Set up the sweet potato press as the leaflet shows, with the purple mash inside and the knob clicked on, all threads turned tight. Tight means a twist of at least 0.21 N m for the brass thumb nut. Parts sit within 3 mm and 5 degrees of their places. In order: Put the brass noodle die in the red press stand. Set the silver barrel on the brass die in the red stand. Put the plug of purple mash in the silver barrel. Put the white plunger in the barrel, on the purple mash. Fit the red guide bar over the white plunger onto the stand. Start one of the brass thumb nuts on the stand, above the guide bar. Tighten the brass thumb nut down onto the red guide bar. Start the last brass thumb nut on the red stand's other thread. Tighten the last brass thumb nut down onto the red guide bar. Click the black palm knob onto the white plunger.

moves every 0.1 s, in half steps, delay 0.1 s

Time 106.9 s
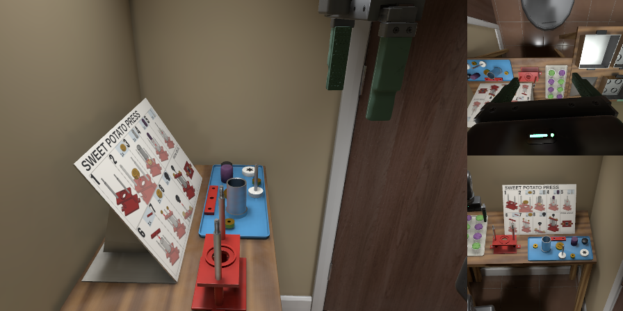C525 R532523336500600500505500400110e620440324

hold
B503496500
B511486500
R499500503 B522474500
B530464500
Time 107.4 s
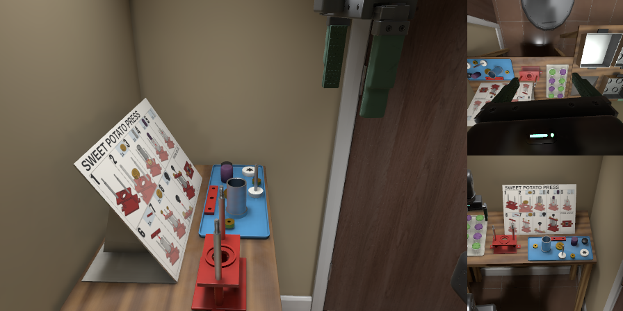C525 R530523339500600500505500400110e618440326

B533460500
B530463500
B522472500
B512485500
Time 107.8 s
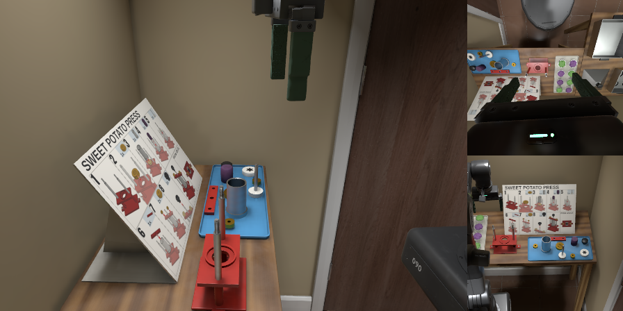C525 R514523355500600500505500400110e605440341

hold
hold
hold
hold
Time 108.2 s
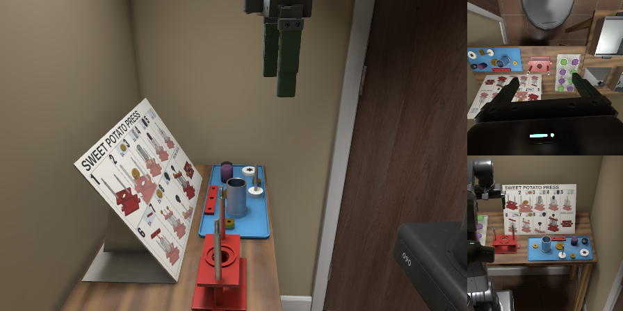C525 R513523356500600500505500400110e602440345

hold
hold
hold
R498512518500504500460
R494528538500508500460
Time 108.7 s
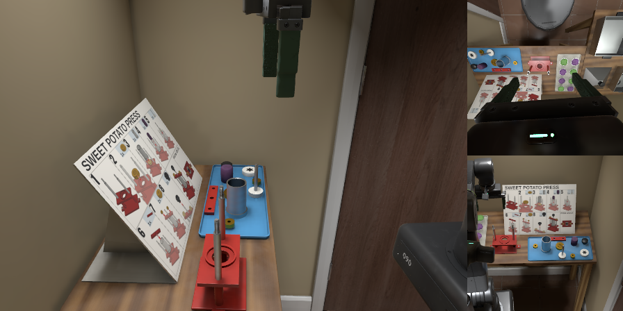C525 R513523357500600500505500400110e601440345

R490548563500514500460
R487560580500520500500
R484566590500522500460
R485568592501520502478
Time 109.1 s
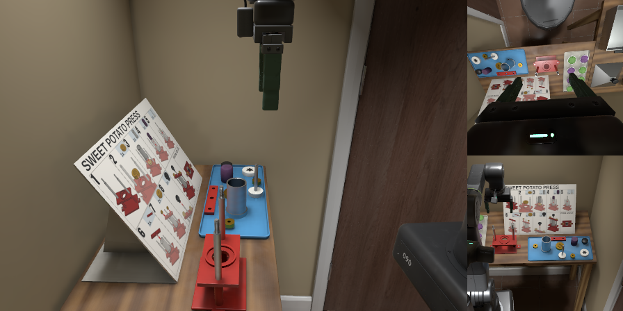C525 R511532369500600499495499400086e594441346

R485568592503520501500
R485568592502522499500
R485568592502522499500
R485568592503522501500
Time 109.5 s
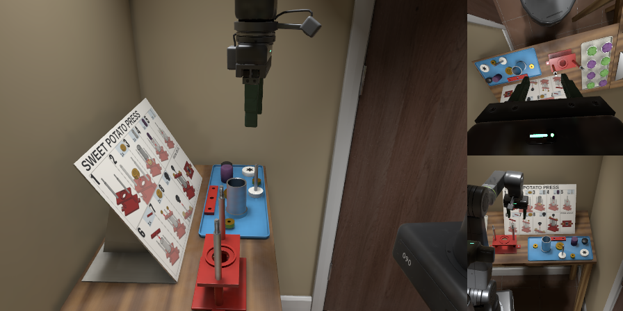C525 R507547388500600499479499402064e580444353

R485566592503522501500
R485568592501522502500
R485568592500520500500
R486568589502520499500
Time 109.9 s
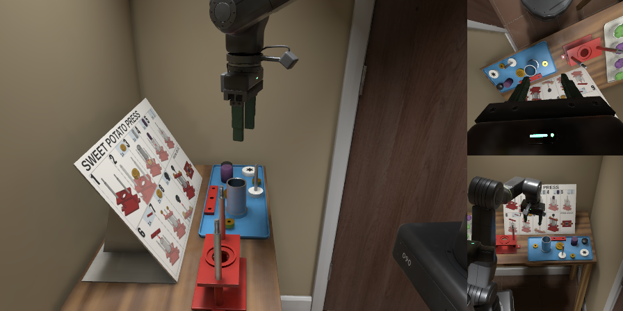C525 R504561408500600499464500407064e565450364

R486566589503522501500
R485568587501522502500
R487572585501520502500
R489578580502518499500
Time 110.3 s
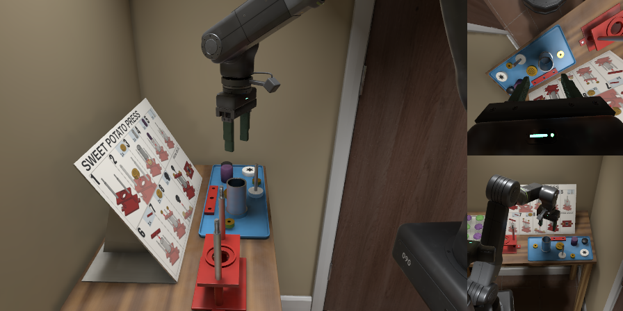C525 R500576428500600499450499414064e553460378

R490586569502516499500
R491594556501514502500
R494602538501510502500
R496602520
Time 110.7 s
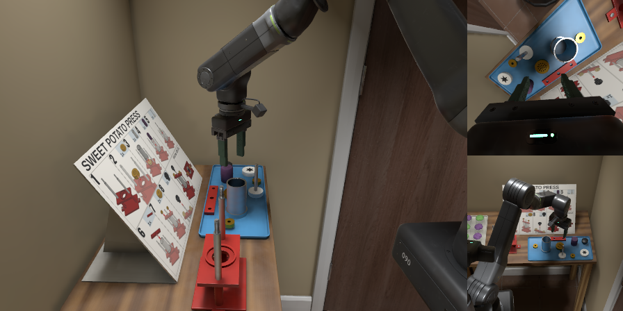C525 R498595443500600499440500420064e543474391

R500586506502502499500
R503560501
R502530499
hold
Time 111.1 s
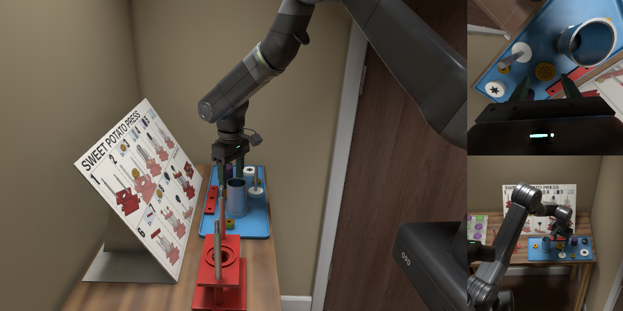C525 R497614446501600500438500422064e536486398

hold
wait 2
R503498497
R503496497
R503496497
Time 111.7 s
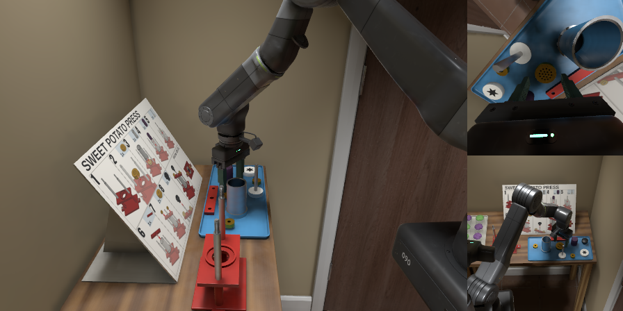C525 R497615446500600500438500422064e535487398

hold
hold
R503510495
R504522494
R504528494
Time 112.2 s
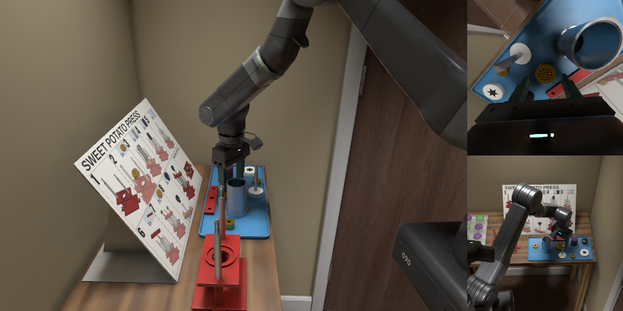C525 R498615446500600500438500422064e535487398

R503524497
R501512497
hold
hold
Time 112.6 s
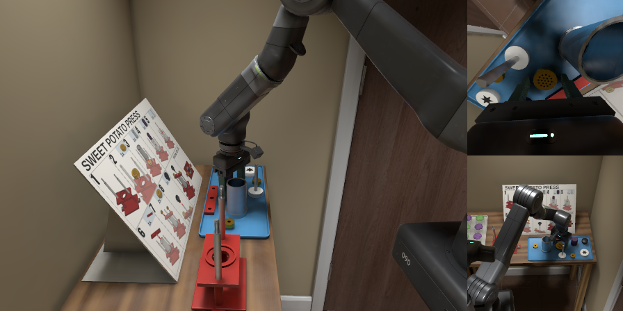C525 R498621445501600500438500422064e533490399

R502498499501500502495
hold
R502498499500500500500
R501498497
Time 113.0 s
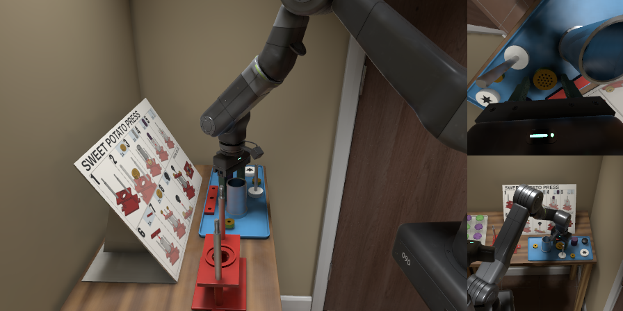C525 R498621445500600500438500422064e534490399

R501498497500500500495
hold
R502498499500500500495
hold
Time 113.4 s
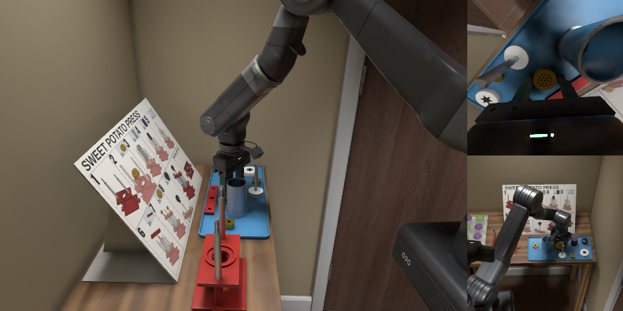C525 R498621445500600500438500422054e534490399

R502498499500500500495
hold
R501498497500500500495
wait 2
R502474499
R502444499
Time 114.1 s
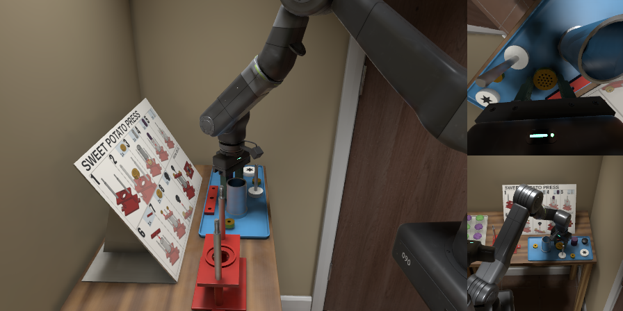C525 R498620445500600500438500422049e534490399

R501412497
R503396495500498500500
R501388485500492500500
R499390471500484500500
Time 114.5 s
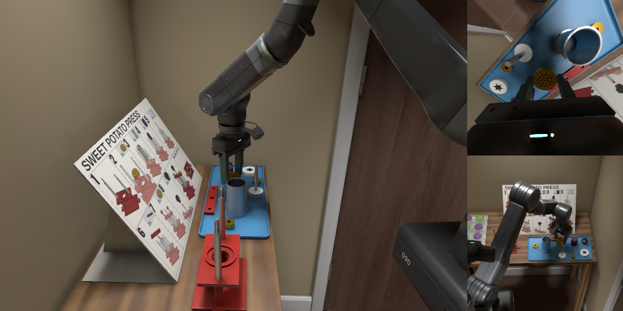C525 R498605445500600500438500422049e539480395

R497398453500476500500
R497408436500466500500
R496422421500458500500
R495432411500452500500
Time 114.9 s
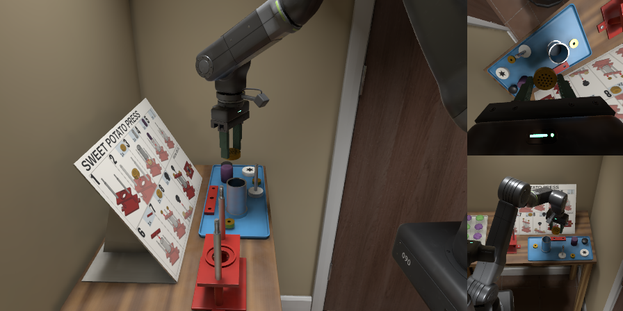C525 R497583436500600500452500412049e548466384

R494444403500446500500
R495452398500444500500
R496458394500444500500
R495460392498442501500
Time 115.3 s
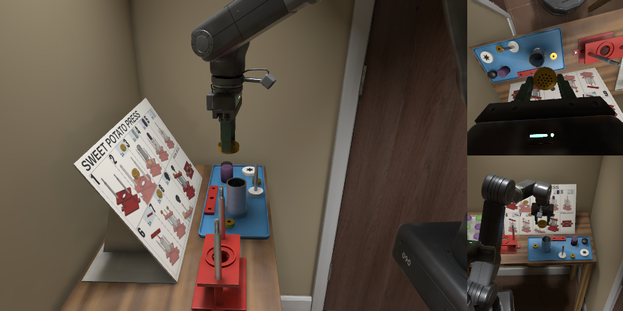C525 R496571416500600501489501401049e554457370

R495464392498442501500
R495468392500442500500
R494478390500440500500
R494490390500440500500
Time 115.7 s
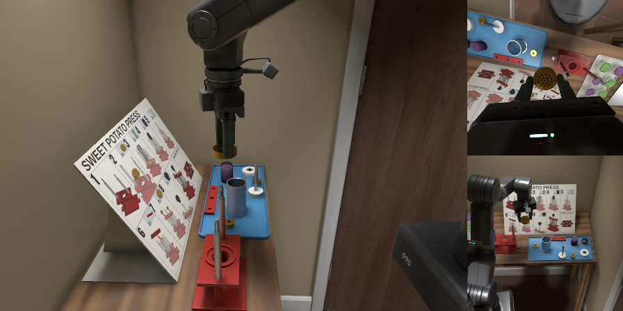C525 R494564393500600501531501405049e561451358

R494516396497444499500
R494544409497450499500
R495576436500466500500
R498596463501480502500
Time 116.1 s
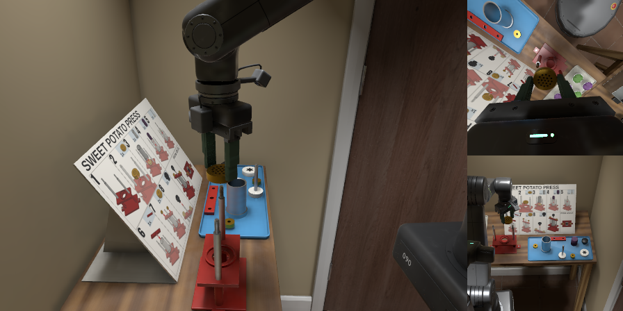C525 R493567371501600500567500426049e561450349

R501606485
R503604497498498501500
R503584501
R503558501
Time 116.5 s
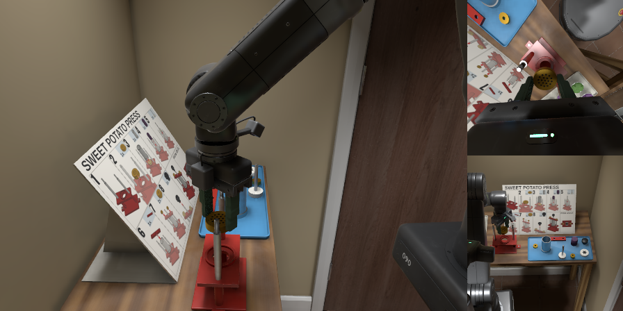C525 R492589366500600500574500432049e547458348

R503528501
R502508499
hold
hold
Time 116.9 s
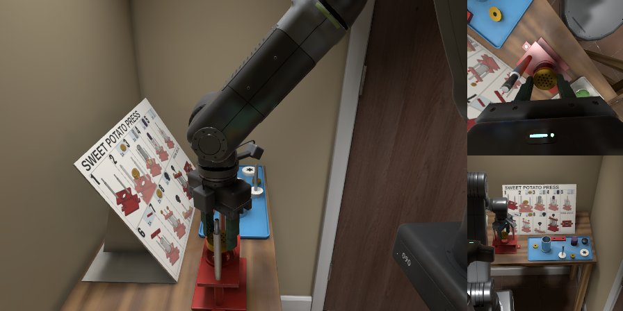C525 R492597366500600500574500432049e542462348

R502514499
R502530499
R502530499
R502520499
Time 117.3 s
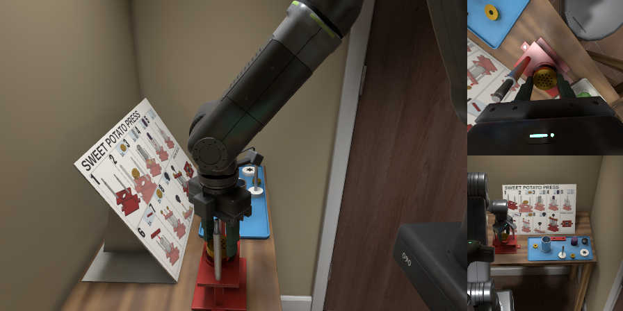C525 R492601366500600500574500432049e539464348

R502514499
R502512499
hold
hold
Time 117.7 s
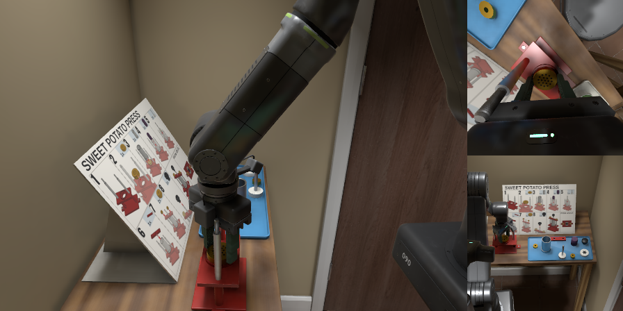C525 R492605366500600500574500432049e536466348

hold
hold
R502500499500500500510
R502500499500500500509
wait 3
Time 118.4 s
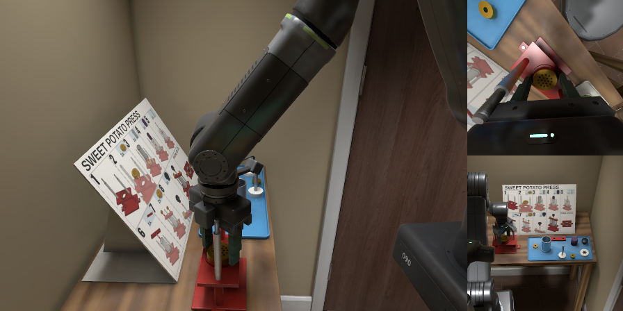C525 R492605366500600500574500432059e536466348

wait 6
R502472499
R502442499
R502412499
R503398501
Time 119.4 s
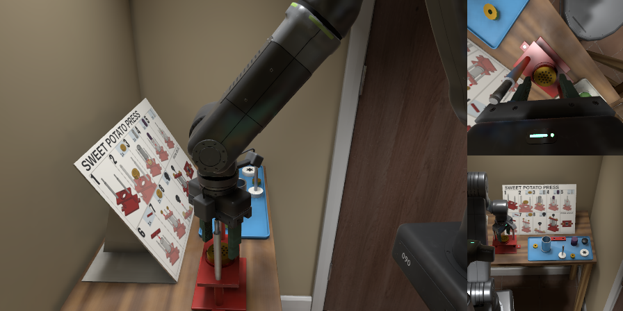C525 R492599366500600500574500432058e540463348

R503390508
R505396520
R508426548
R511462576500500500508
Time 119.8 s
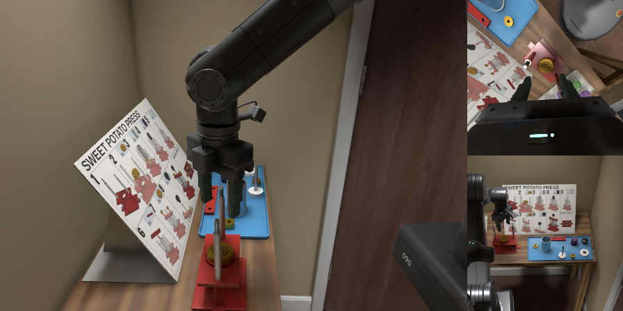C525 R493577368500600500574500432058e555453348

R516500596
R516524602
R516540602
R516548602
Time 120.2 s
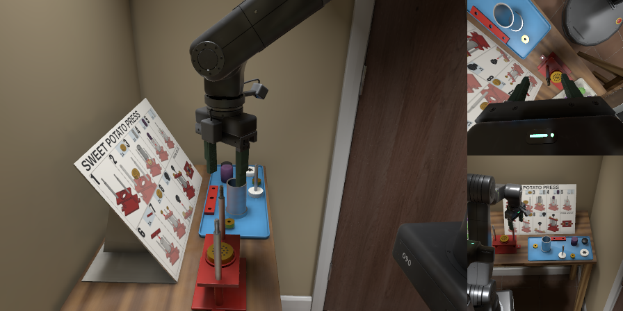C525 R495575387500600499574500432066e556453357

R518548602502498499500
R517548600
R516548598
R515546594
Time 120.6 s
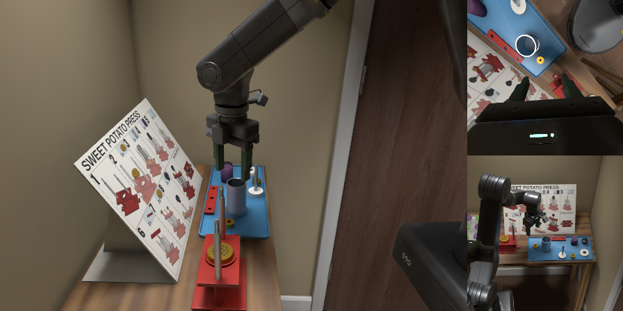C525 R498585409500600499574499433066e549460370

R513544569
R509538539
R503522516
hold
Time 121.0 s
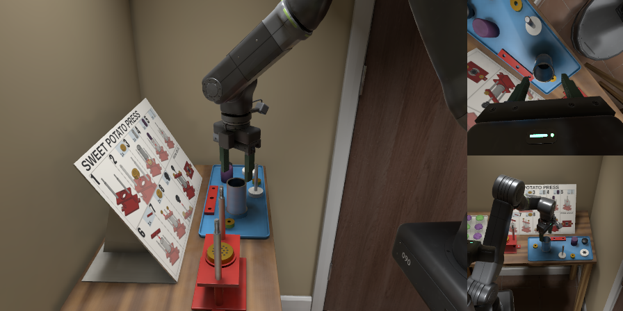C525 R501595424500600499574499433066e545467381

hold
hold
R501516497
R501536496
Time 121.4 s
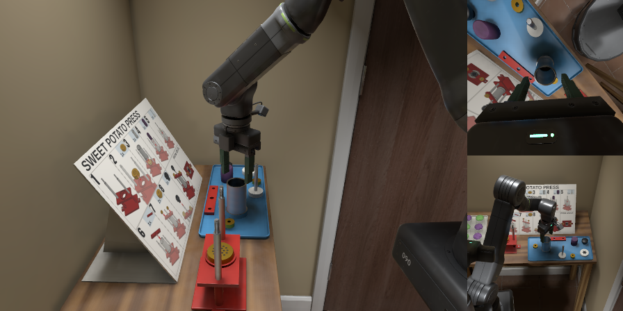C525 R501596425500600500574500433066e544468381

R503548495
R503548497
R502544499
R502536499
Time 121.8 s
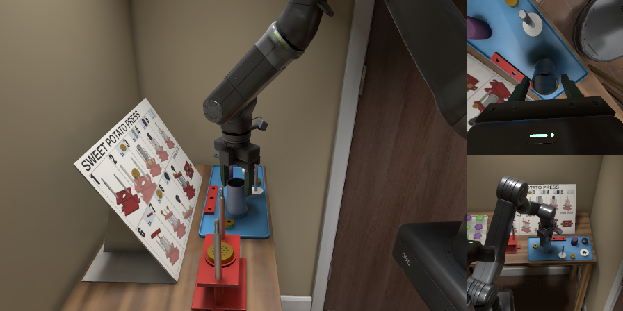C525 R501606424500600500574500433066e539473384

R501520497
R503506497
hold
R502498499500500500495
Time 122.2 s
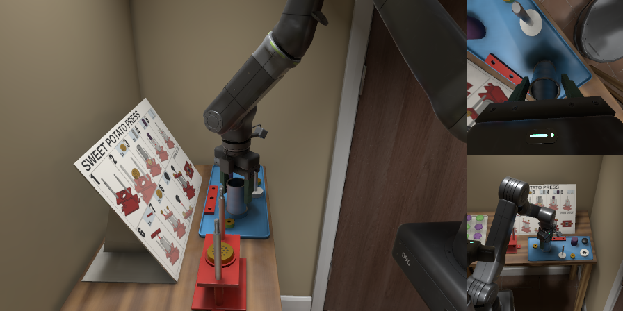C525 R501610424500600500574500433066e537476385

hold
hold
hold
R501498497500500500495
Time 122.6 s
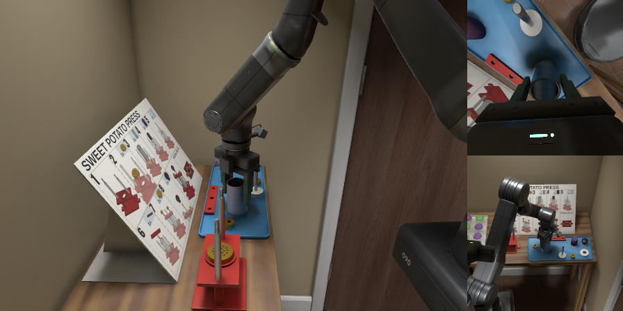C525 R501610424500600500574500433061e537476385

hold
R502498499501500502495
hold
R502498499500500500495
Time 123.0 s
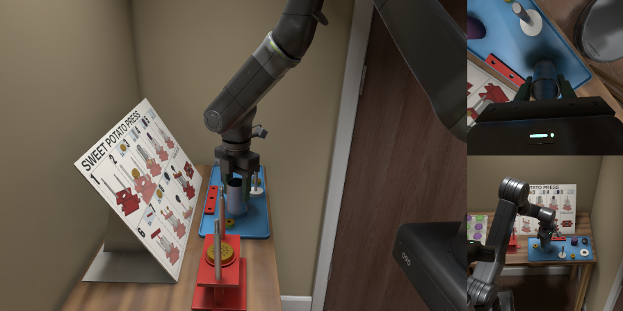C525 R501610424500600500574500433051e537476385

R501498497
R501498497500500500495
hold
hold
R502474499
